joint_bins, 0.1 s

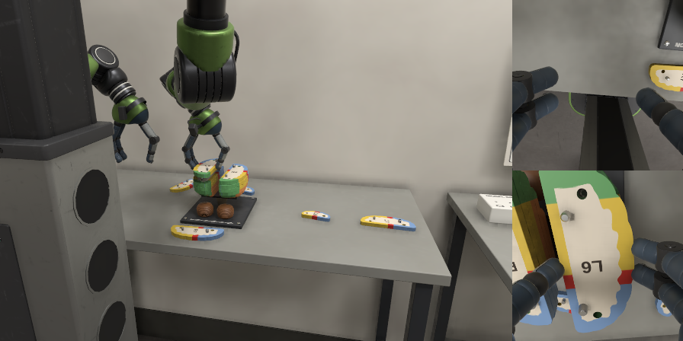R joints -31 13 77 -35 -108 -65, 477 -51 137, 0 2 -100, 0 100 2, 52, tips 0 -35 145, 12 34 147, -12 34 147. L joints -10 -14 114 39 -91 104, 365 100 183, 0 0 -100, 0 -100 0, 62, tips 0 40 145, 12 -39 146, -12 -39 147. Torso joints 819. Base. Camera -474 -390 452, 93 19 -32, 20 -98 0

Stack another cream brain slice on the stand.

128 128 127 128 129 128 76 128 128 128 128 128 128 128 128 128 128 128 128 128 128 128 125 128 128 128 128 128 128 128 128 128 128 128 128 128
